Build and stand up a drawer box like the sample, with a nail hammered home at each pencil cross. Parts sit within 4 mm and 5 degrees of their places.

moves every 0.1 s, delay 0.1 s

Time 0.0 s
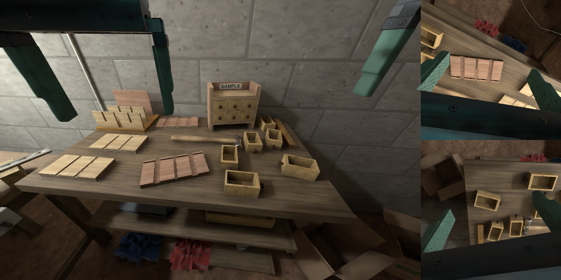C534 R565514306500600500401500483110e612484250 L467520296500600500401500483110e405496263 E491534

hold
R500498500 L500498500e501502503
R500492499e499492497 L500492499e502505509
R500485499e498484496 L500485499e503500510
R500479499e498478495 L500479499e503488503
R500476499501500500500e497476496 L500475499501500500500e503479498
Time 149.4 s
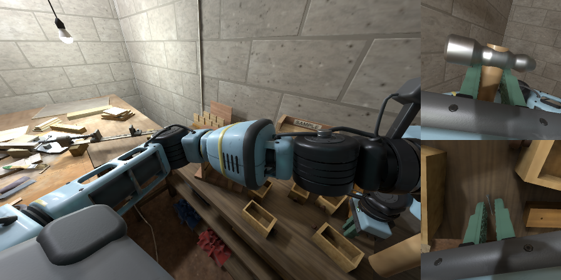C534 R607626306500600500550500587013e616553232 L586522273592477468468500405025e472556328 E531535

hold
hold
hold
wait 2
R500489499
R499478500501500501500
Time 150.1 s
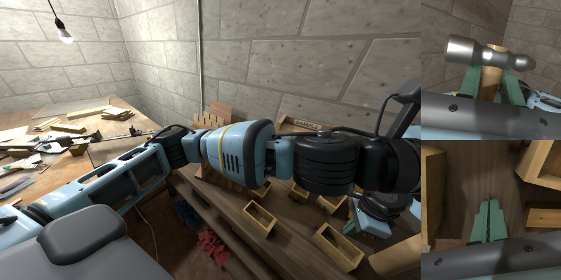C534 R607626306500600500550500587001e616552231 L586522273592477468468500405025e472556328 E531534

R496470505503500504500
R493468509505501508500
R490471513508501512500
R488475516510501514500
R487478517510502515500
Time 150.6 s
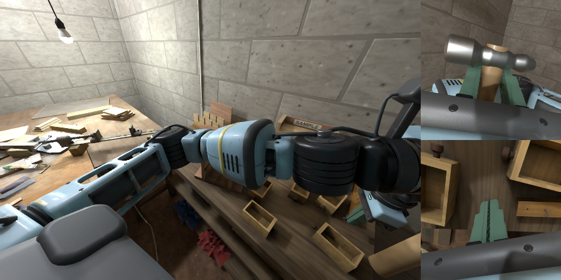C534 R604610310487599509551499586001e618549228 L586522273592477468468500405025e472556328 E531535

R487478517510502515500e502501496
R487478517511501515500e502501496
R487477517511501515500
R488478516510502515500
R488478516510502515500
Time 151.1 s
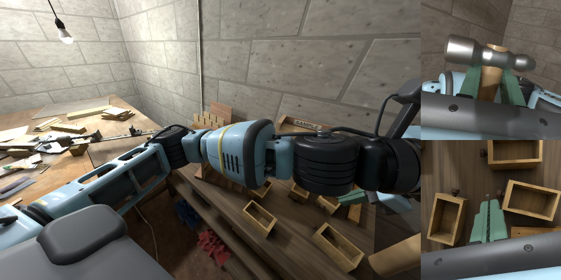C534 R597598319461587528553497584001e619551227 L586522273592477468468500405025e472556328 E531534

R488477516510502515500
R487476517511501514500
R487476516510501514500
R488476516510502515500
R488476516510502515500
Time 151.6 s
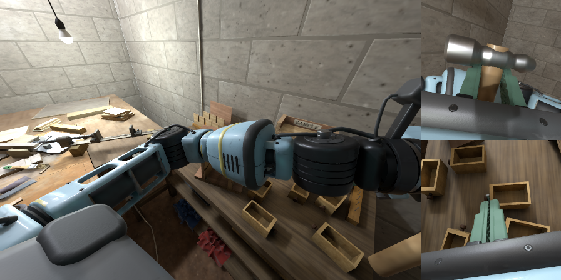C534 R590585328440567544557497582001e618556227 L586522273592477468468500405025e472556328 E531534

R489476516511502515500
R489475516511502515500
R489475516510501515500e495509506
R489475516510501514500
R489475515511502514500
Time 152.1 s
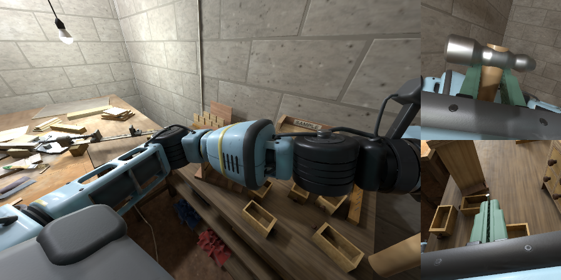C534 R584572337426538556560498580001e615562230 L586522273592477468468500405025e472556328 E531534

R490475515511502515500
R490476514510502515500
R491477513509501513500
R492479512508501512500
R494483510507501510500
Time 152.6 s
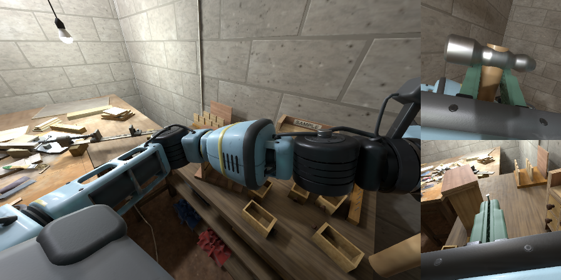C534 R579559344422508562562499578001e611569235 L586522273592477468468500405025e472556328 E531535

R495488507506501507500e491512507
R497493504503501504500
hold
hold
hold
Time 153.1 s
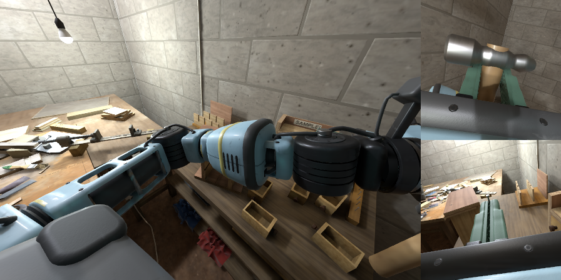C534 R578554347423496563563500577001e608571237 L586522273592477468468500405025e472556328 E531535

hold
hold
hold
R500501499
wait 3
B497501505
B489505518
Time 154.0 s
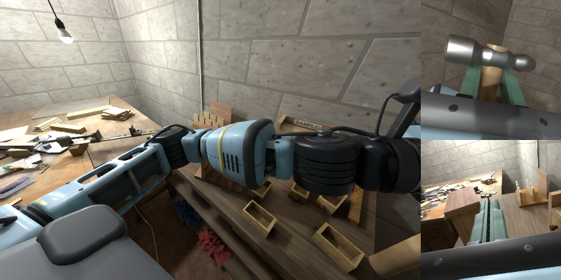C534 R578555346423496563563500577001e608572237 L586522273592477468468500405025e471556327 E531534

B477509536
B467512551
B461514560
B460514561
B465513555
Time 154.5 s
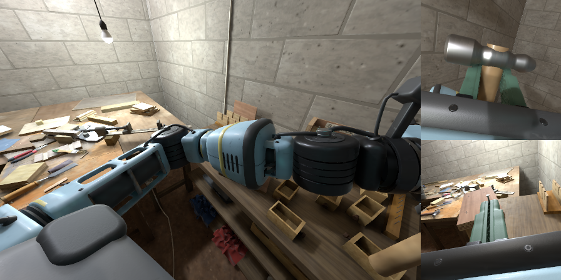C534 R578554347423496563563500577001e606572238 L586522273592477468468500405025e467556326 E531535

B473510542
B485506525
hold
hold
hold
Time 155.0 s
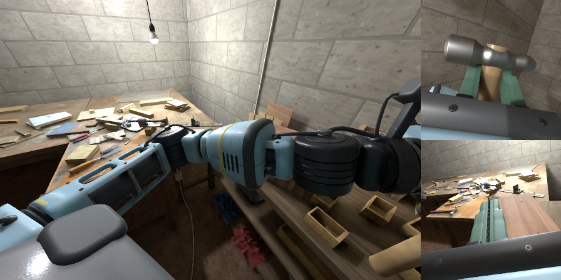C534 R578554346423496564564500577001e609572237 L586522273592477468467500405025e472556328 E531534

L500498500
hold
hold
hold
hold
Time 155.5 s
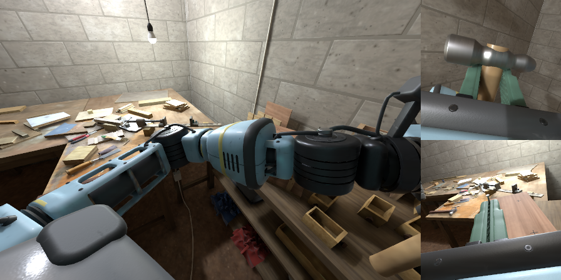C534 R578554347423496563563500577001e608572237 L586522273592477468468500405025e472556328 E531534

hold
hold
E493500
E470500
E438500
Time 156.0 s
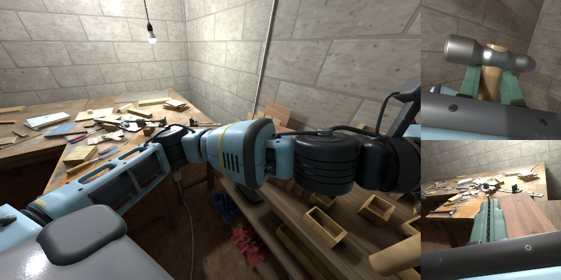C534 R576554348422496562562500578001e608572238 L586522274592477470469500405025e470556327 E530535

E408500
E392500
E395500
E418500
hold
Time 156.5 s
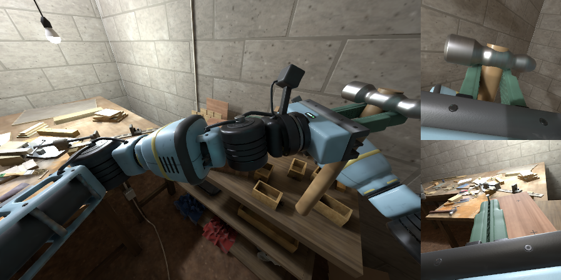C534 R513554371402496519519500598001e592572289 L555522311596477516517500401025e429556304 E502535

hold
hold
hold
hold
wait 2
L496500506497499500500
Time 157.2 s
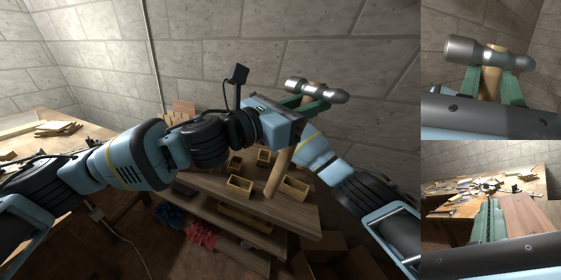C534 R496554372400496507507500600001e585572300 L546522317593477527528500404025e421556296 E496535

L491502514492498499500
L486503522488497499500
L483504526486497499500
L481504529484496499500
L480505530483495499500
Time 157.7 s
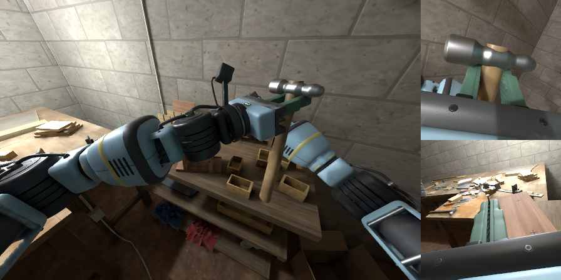C534 R496554372400496507507500600001e585572300 L539524327592482536532481407025e415554295 E496535

L479505530483496498500
L479505528482497498500
L478505526482497498500
L477505523482497497500
L476506522482497497500
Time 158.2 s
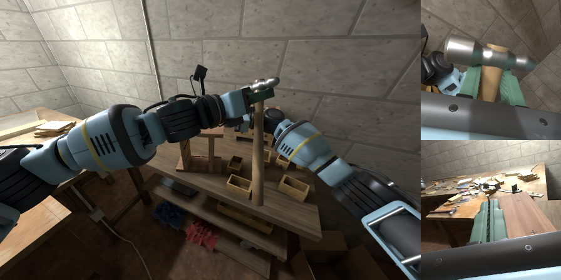C534 R496554372400496507507500600001e585572300 L527527342588492547537450422025e407547292 E496535

L476506521483498497500
L475504520483498496500
L476505517482499495500
L476503515482499495500
L476502513483500494500
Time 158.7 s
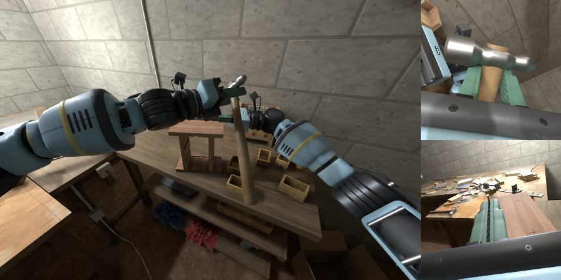C534 R496554372400496507507500600001e585572300 L513531354586503551533422448025e398536288 E496535

L476501511483500494500
L476501511483500493500
L475498510484501493500
R501500500 L474497509484501492500e504455483
R509502499 L474493506485501491500
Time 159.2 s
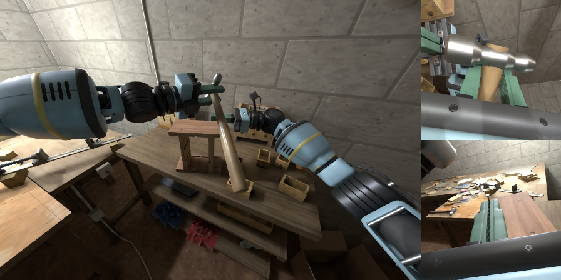C534 R496554372400496507507500600001e585572300 L500531359587506548522407472025e396514280 E496535

R515505498 L475493504485502490500
R508512499e501512496 L477493503487503491500e495493492
R496516500e492514498 L480493503489502492500e493499495
R489516500 L484495503491501494500e493503497
R489509501 L488495502493501495500e495502498
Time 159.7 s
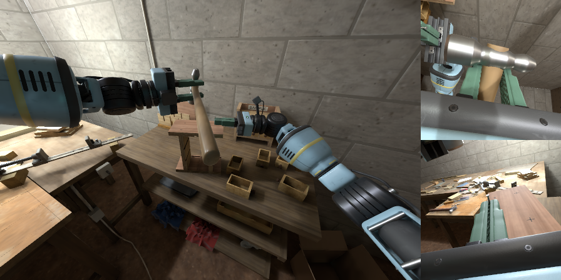C534 R499560372400496507507500600001e584576299 L488528361590502544505400495025e394510276 E496535

R493506500 L494498501e498501499
L498498500498500499500e499499499
L500499499499500500500
L501498499
hold
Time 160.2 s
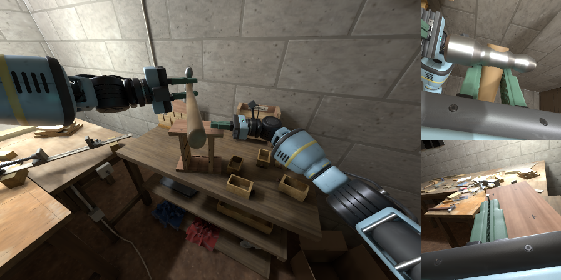C534 R496562372400496507507500600001e583577299 L485527361590502544502400501025e393510275 E496535

hold
R500499500 L500500500
R500498500 L501500500
hold
hold
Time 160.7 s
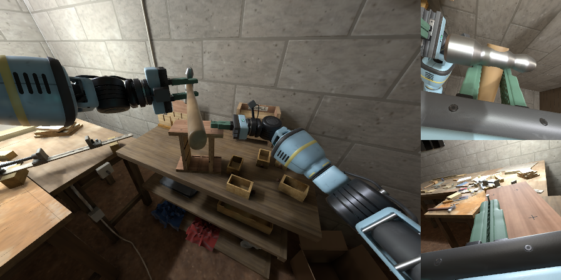C534 R496562372400496507507500600001e583577299 L486528361590502544502400501025e393510275 E496535

hold
R501505499500500496500
R501509498500500492500
R501507499500500494500 L500499500
R501505499
R500503500
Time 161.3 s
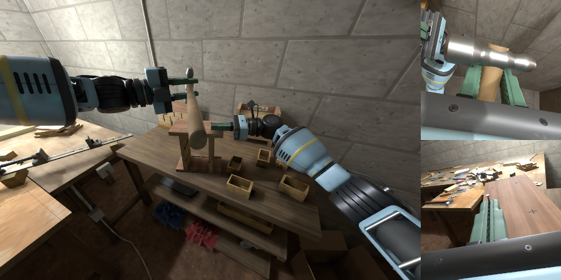C534 R497565372400504507507500600001e584575299 L485528362590502544502400501025e393510276 E496535

R500502500
hold
R500502499
hold
hold
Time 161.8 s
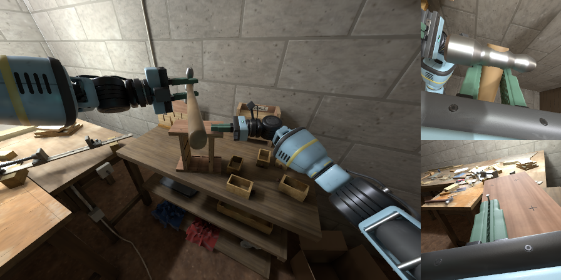C534 R497566372400504507507500600001e584576299 L486528362590502544502400501025e393510276 E496535

R500502500 L506505503
L512512507e505516512
L518518511
L520520513
L521519512
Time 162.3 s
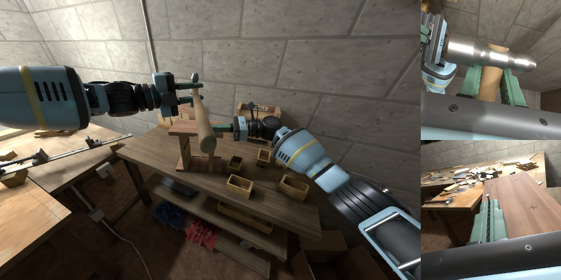C534 R497565372400503507507500600001e584576299 L491534365590502544502400501025e397517282 E496535

L519518510
L514514508
L510510506
L505504504
hold
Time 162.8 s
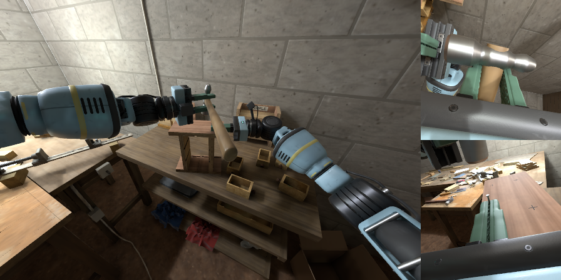C534 R497565372400503507507500600001e584576299 L499542370590502543502400501025e403523287 E496535

hold
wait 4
L499499500
hold
hold
hold
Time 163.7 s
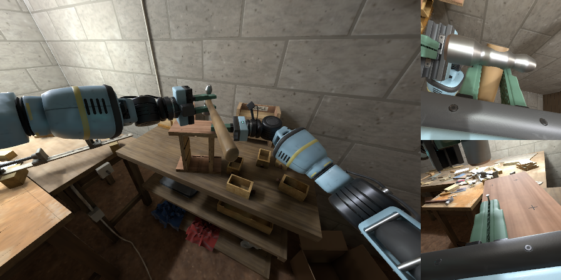C534 R497565372400503507507500600001e584576299 L499542370590502544502400501025e403523287 E496535

L507496499500500492500
L512493498501501486500
L508496499501500490500
L502495500500500496500
L500488499
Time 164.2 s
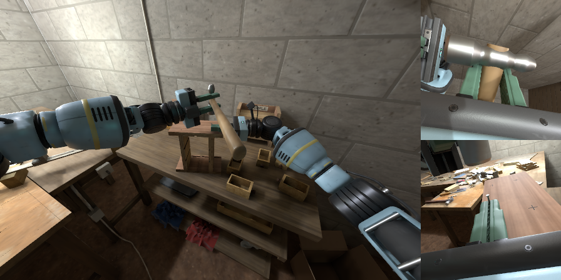C534 R497565372400503507507500600001e584576299 L502540369589489543488401500025e402532289 E496535

L500488499
L500523500e500514503
L500555501e500535506
L500515501e500510502
L500457500e501470495
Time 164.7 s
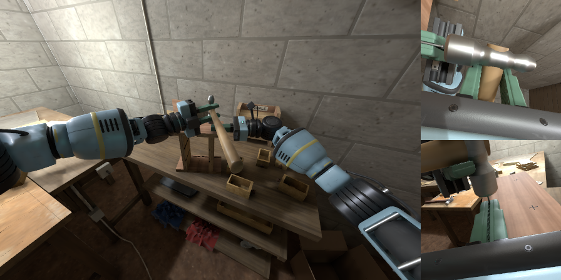C534 R497565371400503507507500600001e584576298 L502544369589489543488401500025e403537290 E496535

L501486498e501489499
L501540499e500526504
L499530502e500520504
L498474502e500485498
L501468499e501477497
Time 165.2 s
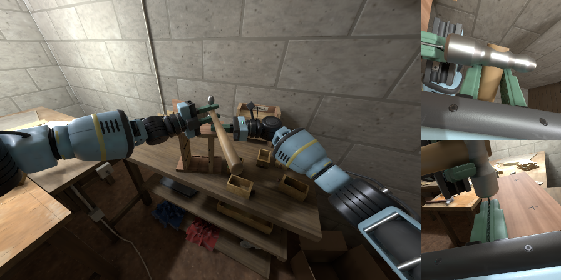C534 R496565372400503507507500600001e584576299 L502545370590489543488401500025e403535290 E496535

Le500490498
hold
hold
hold
hold
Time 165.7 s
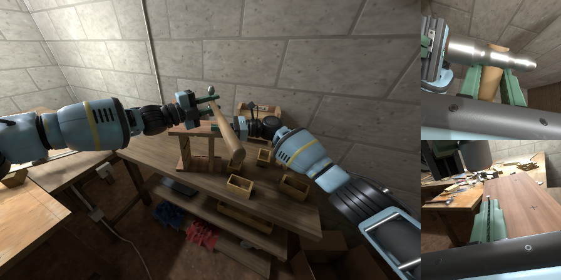C534 R497565372400503507507500600001e584576299 L502541369590489543488401500025e402533289 E496535

L501462500500500499500
L501440500e505462492
L501495499501500500500e501496500
L501583501e497555511
L498589504e496562510
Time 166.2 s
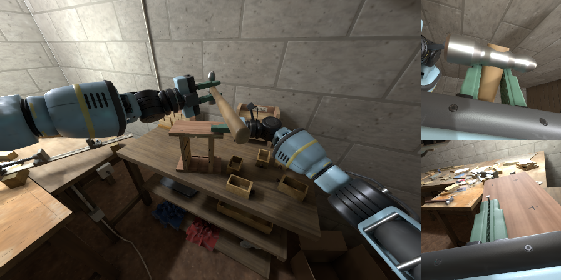C534 R496566372400503507507500600001e584576299 L503544370590489543489401499025e403535291 E496534

L498492502e497502499
L500413500e503442490
L502438497
L501537499
L498604504e497571511
